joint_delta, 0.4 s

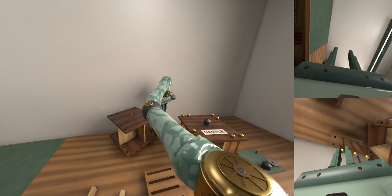R joints 107 33 68 56 50 139 58, 415 -710 932, 0 0 -100, 31 95 0, 15. L joints 120 103 -107 97 -13 52 -19, 531 475 1007, 77 -63 0, 0 1 100, 34. Torso joints 170. Base. Head -60 18. Camera 194 -81 1245, 48 -83 -30, -87 -50 0

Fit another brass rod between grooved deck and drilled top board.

R585510471453417538486485 B500500500 E501500
